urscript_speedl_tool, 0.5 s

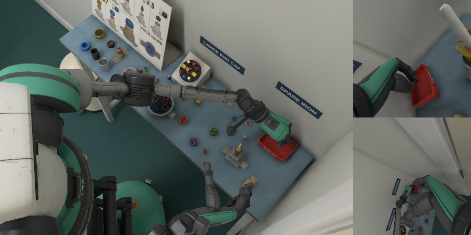R 95 788 203, 24 22 95, 84 44 -32, 96, tips 15 -12 123, 21 106 124, 4 106 125, -13 107 122, -28 104 102. L 316 1117 415, 38 92 2, -68 27 68, 0, tips 15 -38 124, 24 -52 125, 6 -53 125, -10 -42 58, -21 -41 53. Base. Camera 1166, -3 91 41, 100 3 0

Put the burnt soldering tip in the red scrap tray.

speedl(in_tool([0.000, 0.000, 0.000, 0.00, 0.00, 0.00]), a=5) # right
rq_move(0) # right
set_thumb([0.000, 0.000, 0.000]) # right
set_index([0.000, 0.000, 0.000]) # right
set_middle([0.000, 0.000, 0.000]) # right
set_ring([0.000, 0.000, 0.000]) # right
set_little([0.000, 0.000, 0.000]) # right
speedl(in_tool([0.011, 0.009, 0.030, 0.00, 0.00, 0.00]), a=5) # left
rq_move(254) # left
set_thumb([0.000, 0.000, 0.000]) # left
set_index([0.000, 0.000, 0.000]) # left
set_middle([0.000, 0.000, 0.000]) # left
set_ring([0.000, 0.000, 0.000]) # left
set_little([0.000, 0.000, 0.000]) # left
set_base([0.000, 0.000, 0.000])
